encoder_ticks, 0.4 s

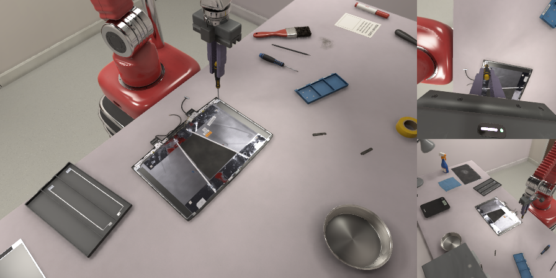R joints -14 -11 130 -3 62 104, 344 68 135, 0 -4 -100, 100 1 0, 17. Camera 797 -412 720, -43 39 -82, 74 67 -6
1891,1924,3526,2019,2751,3236,17

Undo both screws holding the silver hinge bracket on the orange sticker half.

1894,1913,3540,2023,2726,2729,8
